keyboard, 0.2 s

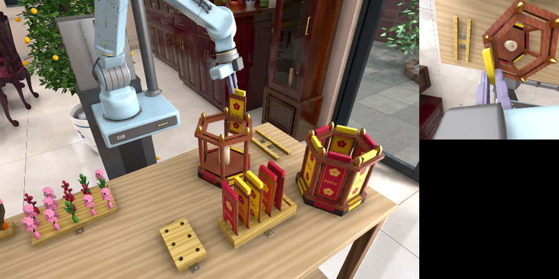R 66 333 774, 20 97 -16, -61 0 -80, 10. Camera 615, -2 57 82, 100 4 0

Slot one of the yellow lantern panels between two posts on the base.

> f34 s1 x10
